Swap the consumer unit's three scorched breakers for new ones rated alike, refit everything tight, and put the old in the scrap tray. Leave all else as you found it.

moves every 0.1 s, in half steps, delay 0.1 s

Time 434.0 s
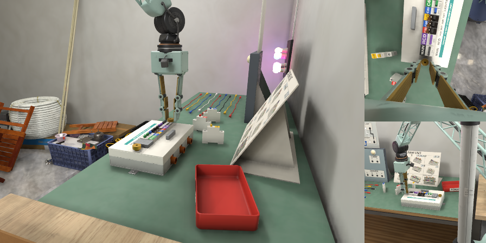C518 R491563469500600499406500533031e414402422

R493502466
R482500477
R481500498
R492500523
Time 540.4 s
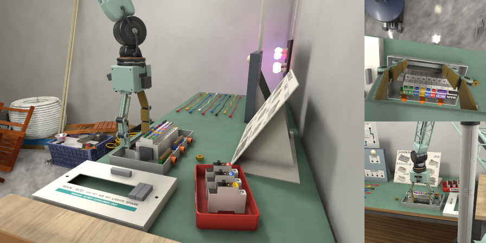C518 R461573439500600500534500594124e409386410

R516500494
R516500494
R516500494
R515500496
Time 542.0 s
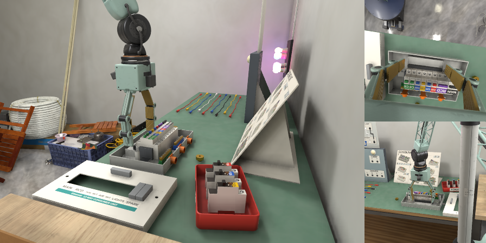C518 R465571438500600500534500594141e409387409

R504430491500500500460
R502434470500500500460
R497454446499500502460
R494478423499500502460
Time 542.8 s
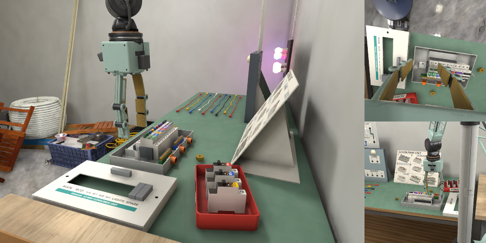C518 R463556413501600501533499594083e403372392

R490500402497500501460
R488502406497500501470
R492510412
R495532437
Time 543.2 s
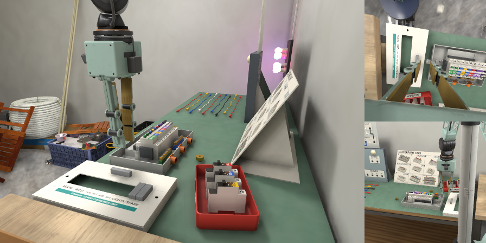C518 R461556392501600502533498594032e404369378

R497550462
R498548484
R498532495
R499514502
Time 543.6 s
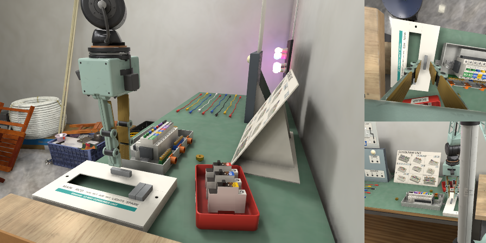C518 R461565384500600501533499594032e410373373

R499508502
R500502500
hold
hold
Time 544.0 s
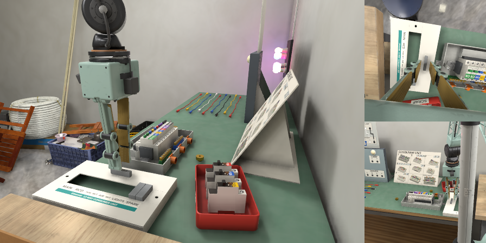C518 R461567385500600500533500594032e412375374

hold
R500514500
R500528500
R500532500
R498528499500502500500
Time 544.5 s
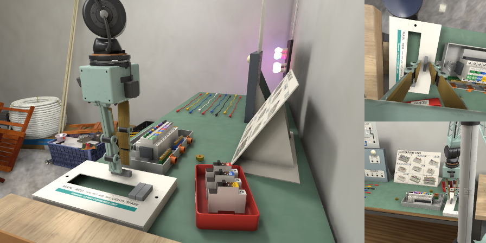C518 R461570385500600500533500594032e414377374

R500516500
R500506500
hold
R500500500500500500468
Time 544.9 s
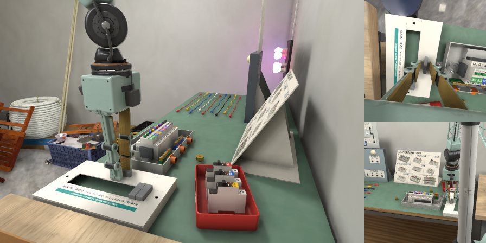C518 R461573384500600500534500594032e416380375

hold
hold
hold
hold
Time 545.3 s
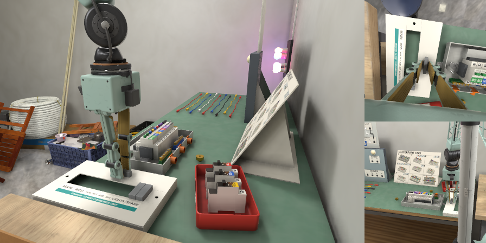C518 R461573385500600500534500594017e416380375

hold
hold
hold
R500486500
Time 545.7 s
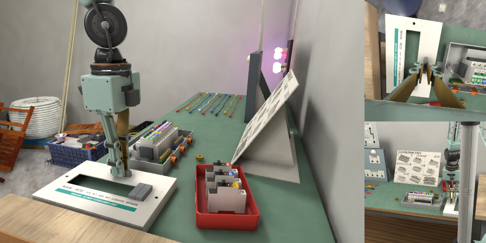C518 R461573384500600500534500594011e416380375

R500468500
R500438500
R500414500
R501400503
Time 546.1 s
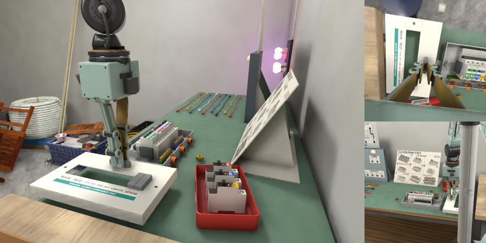C518 R461564385501600500534499594011e412375374

R506402507500506500500
R518422525499524502500
R529446543499542502500
R539476556499552502500
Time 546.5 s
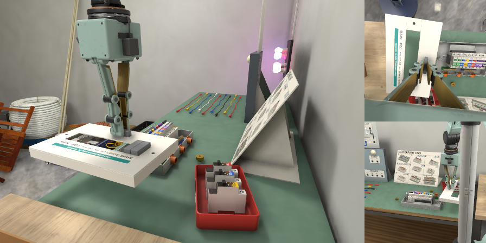C518 R463544388500600501546499589011e399363372

R542492559500556500500
R541500561501556498500
R541500561502558496500
R541500561502558496500
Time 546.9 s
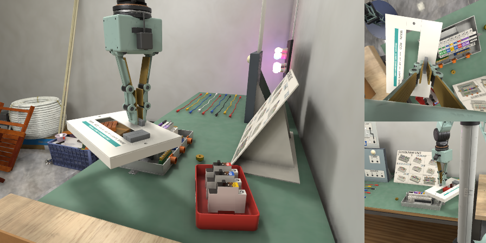C518 R472542401499600499580501560011e401366379

R541500561502558496500
R541500561501558498500
R541500561501558498500
R541500561501558498500
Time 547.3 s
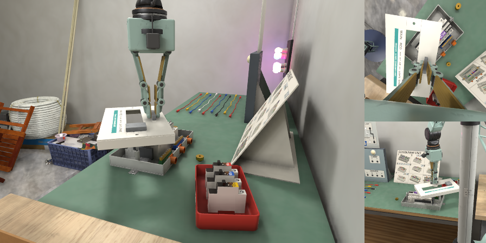C518 R481543415499600499598501518011e405371387

R540502559502556496500
R539512556502552496500
R533526549503546499500
R521550531503530499500
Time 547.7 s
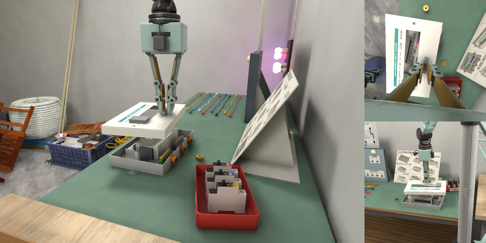C518 R489544428500600499597500476011e409378395

R508564512501512498500
R501554503
R498532499
R499514497
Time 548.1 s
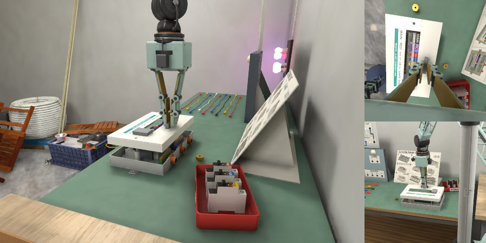C518 R491556431500600499594500466011e415387399

R499508497
R500502500502500501500
R500500500
hold
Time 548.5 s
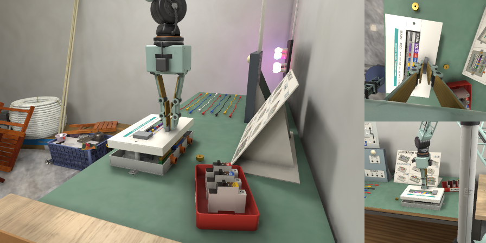C518 R491558431500600500594500466011e415388399

hold
hold
R500506500
R501514498
R501516498
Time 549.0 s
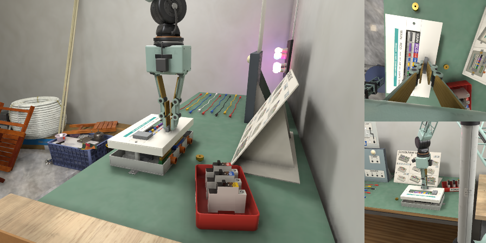C518 R491559431500600500594500466011e416389399

R500514500
R500508500
hold
hold
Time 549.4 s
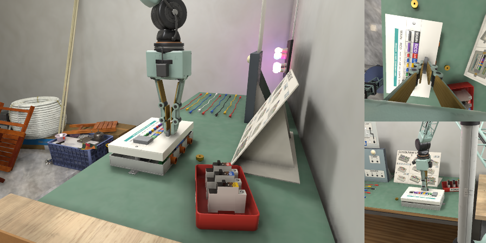C518 R491562430500600500594500466011e417391400

hold
R500506500
R500512500
R500516500
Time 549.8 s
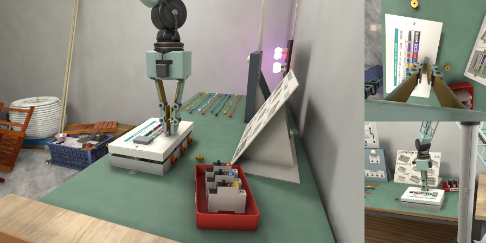C518 R491562430500600500594500466011e417391400

R500512500
R500508500
hold
hold
